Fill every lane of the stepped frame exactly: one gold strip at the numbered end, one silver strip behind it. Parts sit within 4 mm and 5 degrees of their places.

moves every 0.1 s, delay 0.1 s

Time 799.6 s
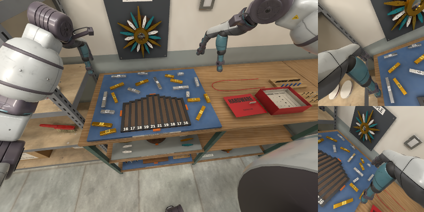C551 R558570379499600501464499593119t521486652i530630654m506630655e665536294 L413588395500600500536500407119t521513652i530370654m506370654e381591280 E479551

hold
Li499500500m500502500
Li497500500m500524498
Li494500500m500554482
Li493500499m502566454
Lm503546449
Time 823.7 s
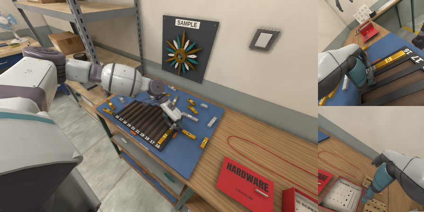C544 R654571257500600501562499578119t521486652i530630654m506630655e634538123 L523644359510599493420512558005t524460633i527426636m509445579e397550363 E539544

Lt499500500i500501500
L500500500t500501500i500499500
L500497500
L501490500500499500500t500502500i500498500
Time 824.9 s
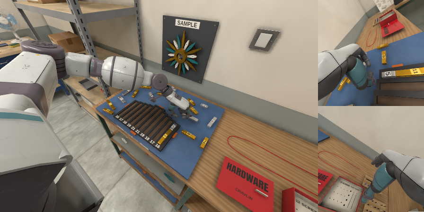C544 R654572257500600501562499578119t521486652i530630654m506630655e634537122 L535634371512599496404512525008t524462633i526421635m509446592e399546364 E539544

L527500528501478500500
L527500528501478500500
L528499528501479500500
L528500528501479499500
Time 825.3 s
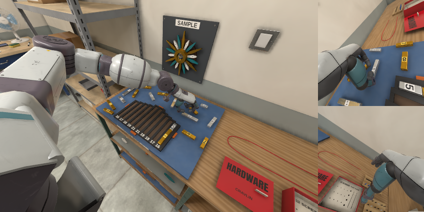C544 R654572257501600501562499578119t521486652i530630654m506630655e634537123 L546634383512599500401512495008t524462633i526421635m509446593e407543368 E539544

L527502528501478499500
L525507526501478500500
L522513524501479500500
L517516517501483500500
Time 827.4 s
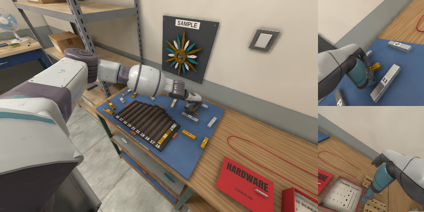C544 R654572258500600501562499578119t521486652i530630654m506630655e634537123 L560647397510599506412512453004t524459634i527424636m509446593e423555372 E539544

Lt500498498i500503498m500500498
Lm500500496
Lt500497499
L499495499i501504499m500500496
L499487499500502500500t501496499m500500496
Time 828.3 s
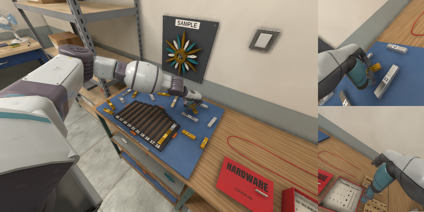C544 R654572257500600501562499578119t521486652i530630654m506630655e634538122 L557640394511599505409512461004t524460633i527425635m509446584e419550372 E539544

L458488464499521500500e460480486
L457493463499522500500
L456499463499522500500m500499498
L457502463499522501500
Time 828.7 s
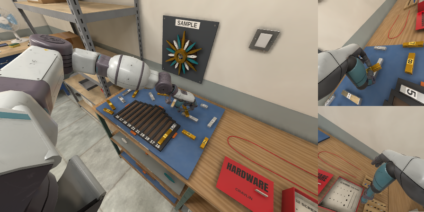C544 R654572258500600501562499578119t521486652i530630654m506630655e634538123 L542634381512599503402513488004t524460633i527425635m509446581e404542367 E539544

L457501463499521501500
L458500462498522501500
L457501462498522501500e468501480
L457500463499522500500
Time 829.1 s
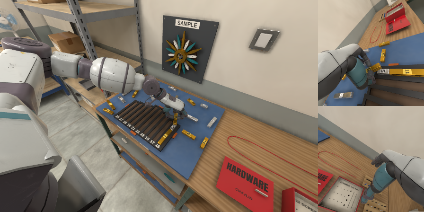C544 R654572257500600501562499578119t521486652i530630654m506630655e634538123 L524634366512599499402512517004t524460634i527425635m509445579e389543358 E539544

L458503465499522501500
L461509467499522501500
L470513474499519501500
L480516482498515501500
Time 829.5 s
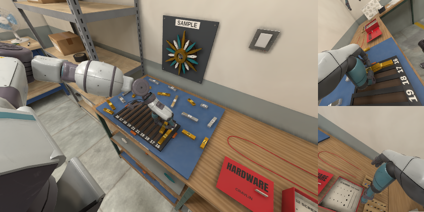C544 R654571257500600501562499578119t521486652i530630654m506630655e634538123 L508635352511599496412512545004t524460634i527425635m509445579e378543351 E539544

L489512491499510501500
L496507496499505501500
L499502499
hold
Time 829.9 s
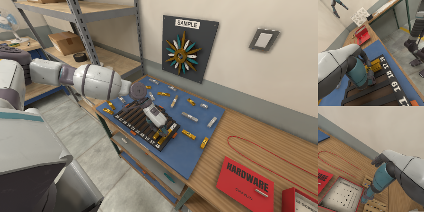C544 R654572257500600501562499578119t521486652i530630654m506630655e634538122 L502640347510599494419512558004t524460634i527425635m509445579e377544350 E539544

hold
hold
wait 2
L500503500500501500500
L499506500
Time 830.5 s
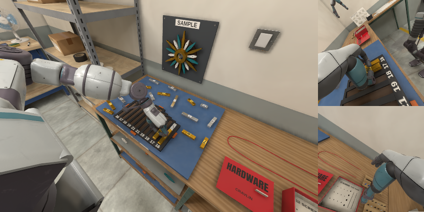C544 R654572257500600501562499578119t521486652i530630654m506630655e634538123 L502640347510599493419512558004t524460634i527425635m509445579e377544350 E539544

L499508500
L500506500
L500505500499500499500
L500504500499500498500
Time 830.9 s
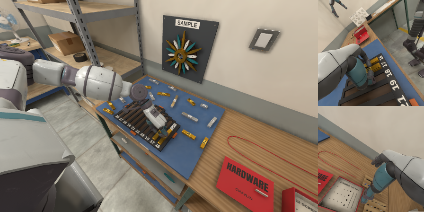C544 R654572257500600501562499578119t521486652i530630654m506630655e634538123 L502643347510599493420512558004t524460634i527425635m509445579e378545351 E539544

L500504500499500498500
hold
hold
hold
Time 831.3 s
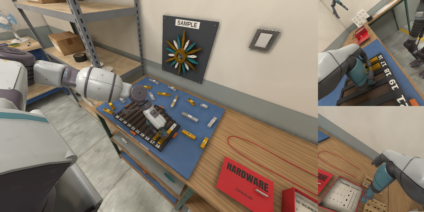C544 R654572257500600501562499578119t521486652i530630654m506630655e634538123 L502644347512599492420515558004t524460634i527425635m509445579e378546351 E539544

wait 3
L500501501t501497499i500503499
Lt500501500i500501500
L500500500i500499500
L500497500t500501500
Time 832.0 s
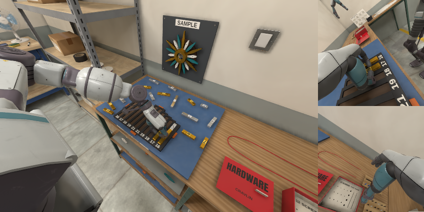C544 R654572257500600501562499578119t521486652i530630654m506630655e634538123 L502644347512599492420515558005t524460634i527425636m509445579e378546351 E539544

L499489501500499500500t500501500i500498500
L497482503500497500500t500502500i500497500m500501503
L489477511500491500500i499498500m500500507
L480478520500485500500m500500507
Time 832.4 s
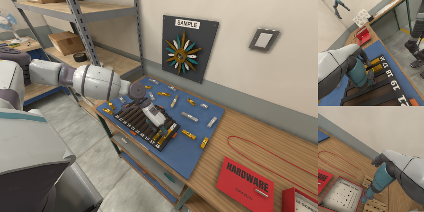C544 R654572257500600501562499578119t521486652i530630654m506630655e634538122 L501639348512599492418514556007t524462633i527422636m509445581e376545349 E539544

L470485531500481500500m500500508
L464494538500480500500m500500507
L460500542500480500500m500500505
L461500543500480500500e476497470
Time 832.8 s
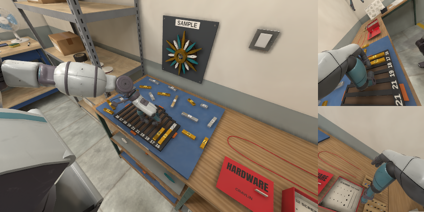C544 R654572257500600501562499578119t521486652i530630654m506630655e634538123 L489634361514599495407514533009t524463634i526422635m509446591e364542338 E539544

L461500542500480501500m500500501e478499473
Re500498500 L461500542500479501500e481500474
L461499543501479501500e483499477
L461500543501480500500
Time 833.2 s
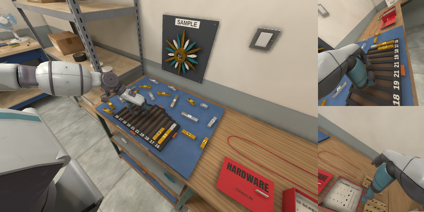C544 R654571257500600501562499578119t521486652i530630654m506630655e634538122 L473633378514599499401514505009t524463634i526422635m509446592e355541327 E539544

L460502542501480501500
L461501542501480501500
L462499542501479501500
L462500542500480501500
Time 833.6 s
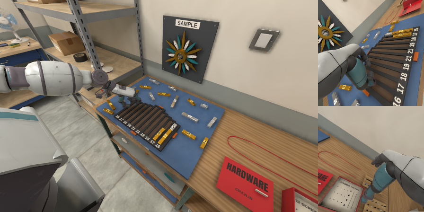C544 R654572257500600501562499578119t521486652i530630654m506630655e634538123 L458634396513599503403513478009t524463634i526422635m509446592e351541320 E539544

L461500542500480501500e495500492
L462501542501480501500
L465507540501479501500
L469513535501480501500
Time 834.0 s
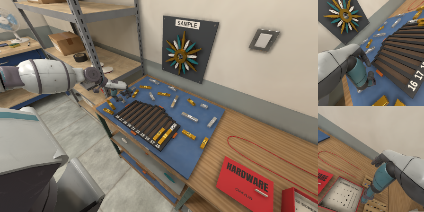C544 R654572258500600501562499578119t521486652i530630654m506630655e634538123 L442635413511599506413513452009t524463634i526422635m509446592e349540317 E539544

L478516525501484501500
L487515515501488501500
L495509507501493500500
hold
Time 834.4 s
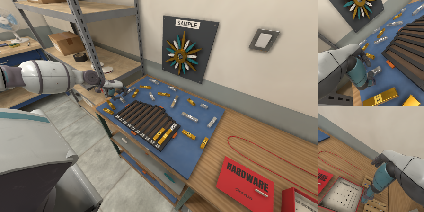C544 R654572257500600501562499578119t521486652i530630654m506630655e634537123 L434640422509599508425512435009t524463634i526422635m509446592e350539319 E539544

hold
L500501499
hold
hold
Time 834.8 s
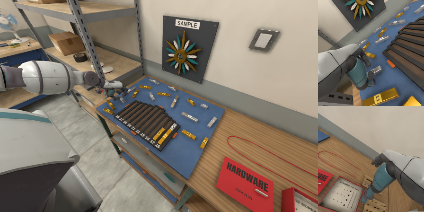C544 R654572258500600501562499578119t521486652i530630654m506630655e634537123 L434641422509599509426513434009t524463634i526422635m509446592e350539319 E539544

hold
L502506500
L503512501
L502515501
L501513501t500498500i500502500
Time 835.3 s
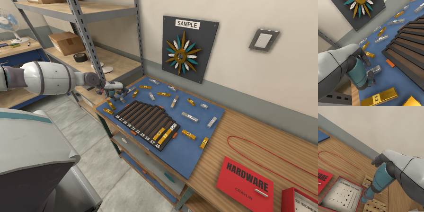C544 R654572258500600501562499578119t521486652i530630654m506630655e634537123 L434643423509599509426513434009t524463634i526422635m509446592e351539321 E539544

L500508500t500495500i501505500
L500504500i501505500
Lt500496500i501505500
Lt500500499i500502499
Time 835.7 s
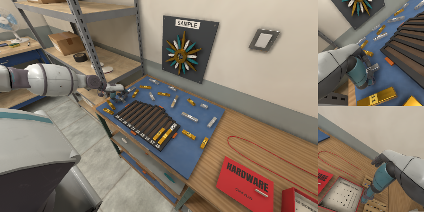C544 R654572258500600501562499578119t521486652i530630654m506630655e634537123 L434646423509599509426513434004t524460634i527424636m509446592e352539322 E539544

Lt500498498i500503498m500500498
Lm500501496
Lt501496498i501505498
L500496499499501500500t501495498m500500496
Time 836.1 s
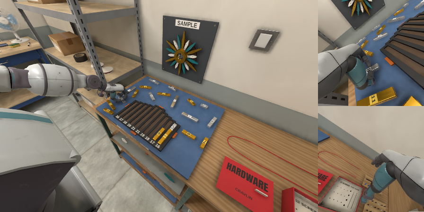C544 R654572258500600501562499578119t521486652i530630654m506630655e634537123 L434647423509599509426513434004t524460633i527425636m509446590e352539322 E539544

L501488499499502500500i501506498m500500496
L508479495500506500500t501494498m500500496
L517475488501512500500i501506497m500500496
L529477479500517500500
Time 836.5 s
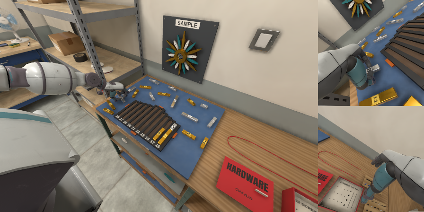C544 R654572257500600501562499578119t521486652i530630654m506630655e634537122 L435643422509599508424512436004t524460633i527426636m509446585e351539321 E539544

L539481473500519500500m500500496e502505503
L546488469500520500500e505506508
L548494468500521500500
L547498467499521500500m500499498
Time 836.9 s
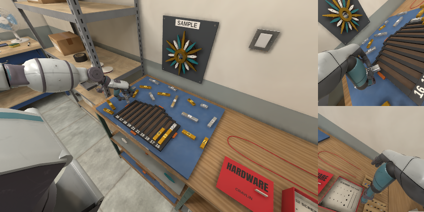C544 R654572257500600501562499578119t521486652i530630654m506630655e634537123 L449635412511599506410512457004t524460634i527426636m509446581e351540321 E539544

L547501467499521500500
L547501467499520500500
L547500468499520499500
L547500467499520499500
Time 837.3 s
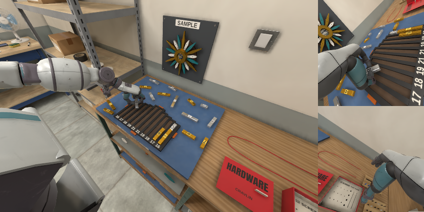C544 R654572257501600501562499578119t521486652i530630654m506630655e634537123 L468634399512599503402512484005t524460634i527426636m509445579e357541329 E539544

L547500468499521500500
L547500467499521500500
L548500468500520500500
L547501468500520500500
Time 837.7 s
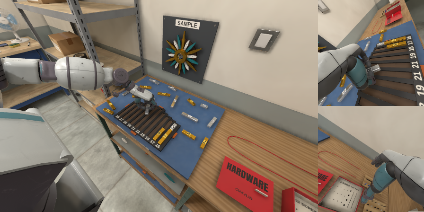C544 R654572257501600501562499578119t521486652i530630654m506630655e634537123 L487634385512599499402512513005t524460634i527426636m509445579e366542339 E539544

L547500467499520500500e535502532
L545502469499520499500e539503532
L542506472500520499500e541503531
L533511477500518500500
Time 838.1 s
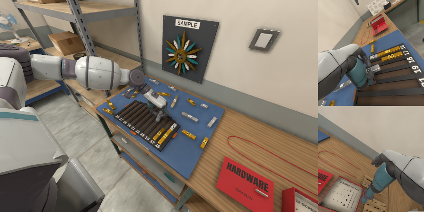C544 R654572257501600501562499578119t521486652i530630654m506630655e634537123 L505635372511599496409512539005t524460634i527426636m509445579e379543352 E539544

L522514484499515500500
L512511492499509500500
L504506497
hold
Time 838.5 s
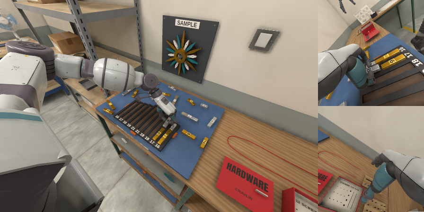C544 R654572257500600501562499578119t521486652i530630654m506630655e634537122 L515639365510599493419512557005t524460634i527426636m509445579e391545360 E539544

hold
hold
hold
hold
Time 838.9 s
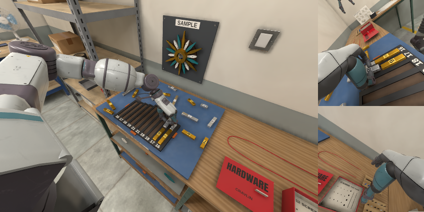C544 R654572257501600501562499578119t521486652i530630654m506630655e634538123 L516640365510599493419512558005t524460634i527426636m509445579e392546360 E539544

hold
hold
L500501500498502502500
L500502500495504504500
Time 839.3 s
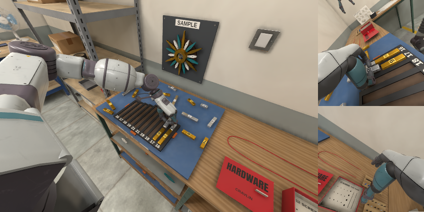C544 R654572257500600501562499578119t521486652i530630654m506630655e634538123 L516640365510599493419512558005t524460634i527426636m509445579e392546360 E539544

L501503501493504505500
L502504502493502505500
L501504500495500504500
L499503498497500503500
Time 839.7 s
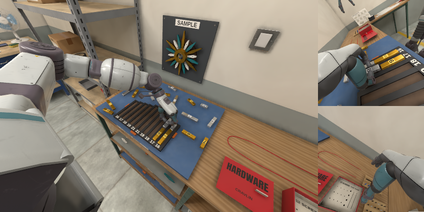C544 R654572257500600501562499578119t521486652i530630654m506630655e634537122 L516641365503599483421513560005t524460634i527426636m509445579e397547363 E539544

L497503497
L497504497
L498506498
L500506500
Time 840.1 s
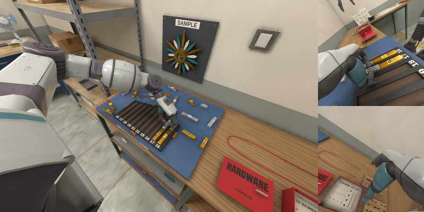C544 R654572257500600501562499578119t521486652i530630654m506630655e634537123 L515642364501598482421512560005t524460634i527426636m509445579e398547364 E539544

L500504500
L500502500
hold
hold
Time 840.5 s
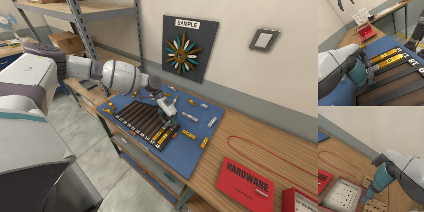C544 R654572257500600501562499578119t521486652i530630654m506630655e634538123 L515644364501598482421512560005t524460634i527426636m509445579e398548364 E539544

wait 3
Lt500497499i500503499
L500502500t500500501i500501500
L500501500t500501500i500499500
L500497500
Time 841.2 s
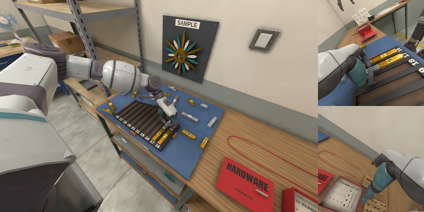C544 R654572257500600501562499578119t521486652i530630654m506630655e634538123 L515644364501598482421512560005t524460634i527425636m509445579e398548364 E539544

L501489500t500502500i500498500e499493500
L503482498t500503500i500496500m500501503
L513477492501500499500t500501500m500500507
L524478484502500498500m500500507
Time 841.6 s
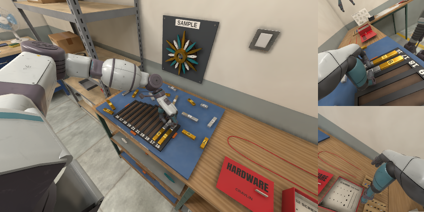C544 R654572257501600501562499578119t521486652i530630654m506630655e634537122 L515640363502598482421512560008t524462634i527423636m509445579e398546363 E539544

L538485476503500498500m500500508e520495510
L546495472503500498500m500500507e530497514
L550500470503500498500e537499516
L550500469503500498500m500500503e539501515
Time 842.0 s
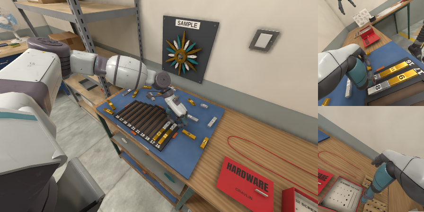C544 R654572257501600501562499578119t521486652i530630654m506630655e634537123 L529634355504599486421512560009t524462634i527421636m509446590e405544367 E539544

L550499469503500497500e542498515
L550500469503500497500e545497514
L546507471503500497500e545499512
L541512475503500497500e542502509
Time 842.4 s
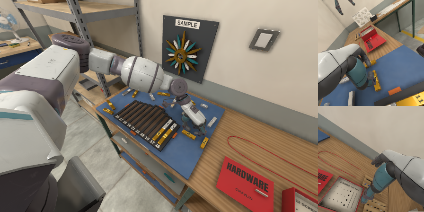C544 R654572257501600501562499578119t521486652i530630654m506630655e634537123 L549634343506599490421511561009t524462634i527421636m509446593e422543373 E539544

L529516482e532504506
L518515489501499498500
L508509496501499498500
hold
